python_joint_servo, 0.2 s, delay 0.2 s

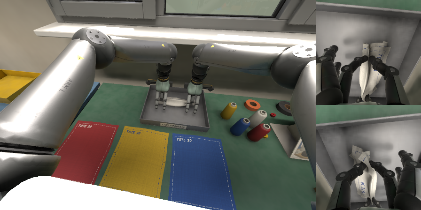R joints 105 9 -122 65 -69 25 -34, 650 -106 854, 0 0 -100, -100 0 0, 0, tips 0 -12 145, 23 78 145, 0 6 148, -23 78 145. L joints 106 3 -125 62 -66 29 -29, 650 70 851, 1 1 -100, 100 1 1, 0, tips 0 10 146, 23 -78 145, 0 -8 148, -23 -78 145. Torso joints 647. Base. Camera 134 12 1371, 65 11 -75, 16 -99 0
right.servo_j([1.832, 0.158, -2.126, 1.127, -1.205, 0.443, -0.594])
right.gripper.move(0.000)
right.move_thumb(0.000, -0.012, 0.145)
right.move_index(0.023, 0.078, 0.145)
right.move_middle(0.000, 0.006, 0.148)
right.move_ring(-0.023, 0.078, 0.145)
left.servo_j([1.847, 0.056, -2.190, 1.085, -1.153, 0.502, -0.513])
left.gripper.move(0.000)
left.move_thumb(0.000, 0.010, 0.146)
left.move_index(0.023, -0.078, 0.145)
left.move_middle(0.000, -0.008, 0.148)
left.move_ring(-0.023, -0.078, 0.145)
torso.move(0.647)
base.move(0.000, 0.000, 0.000)

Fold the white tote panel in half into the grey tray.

right.servo_j([1.822, 0.136, -2.138, 1.094, -1.224, 0.480, -0.613])
right.move_thumb(0.000, 0.011, 0.133)
right.move_middle(0.000, -0.031, 0.123)
left.servo_j([1.834, 0.039, -2.203, 1.049, -1.170, 0.551, -0.536])
left.move_thumb(0.000, -0.017, 0.131)
left.move_middle(0.000, 0.031, 0.123)
left.move_ring(-0.023, -0.079, 0.145)
